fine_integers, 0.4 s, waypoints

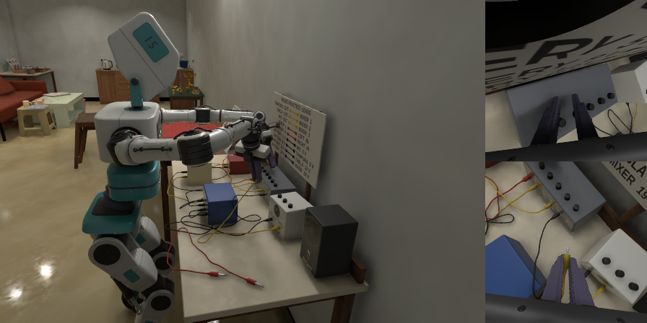R 528 -152 194, 24 26 -93, 73 -68 0, 11. L 679 121 136, 17 -56 -81, -10 -83 55, 23. Base. Camera 236 -1223 696, 19 91 -36, 98 -19 4
52812,-15176,19386,-27090,-11737,-5018,1056,67949,12055,13622,25304,-598,2609,2300,0,0,0

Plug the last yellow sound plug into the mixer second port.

53156,-13816,15402,-27299,-12028,-4355,0,67969,12053,13686,25294,-600,2606,2300,0,1,-1
